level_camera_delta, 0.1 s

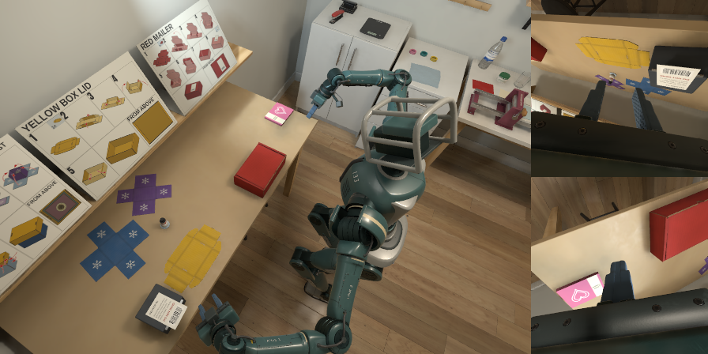R 264 970 994, -39 90 -19, -44 -36 -83, 0. L -119 987 172, -41 64 65, -77 14 -62, 40. Base. Camera 1957, 5 83 55, 100 -6 0

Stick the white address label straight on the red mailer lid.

R499500499500500500500 L499501499500500500500 B498520501
